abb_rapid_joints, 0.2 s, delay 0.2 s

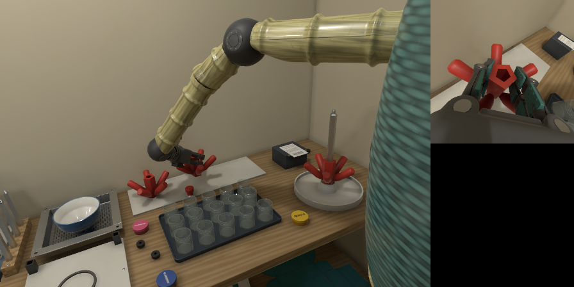R joints 95 -9 14 57 -79 -70 -42, 942 -179 121, 21 -79 -58, -97 -26 0, 42. Torso joints 819. Camera 72 430 673, 70 -58 -42, -67 -74 -9
MoveAbsJ [95.3,-8.9,13.8,56.7,-78.7,-70.0,-42.5], vmax, fine, tool0;
g_MoveTo 41.6;
Set_torso [819.3];

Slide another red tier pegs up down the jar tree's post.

MoveAbsJ [105.4,-4.9,16.6,68.8,-73.6,-74.4,-38.6], vmax, fine, tool0;
g_MoveTo 29.8;
Set_torso [818.2];
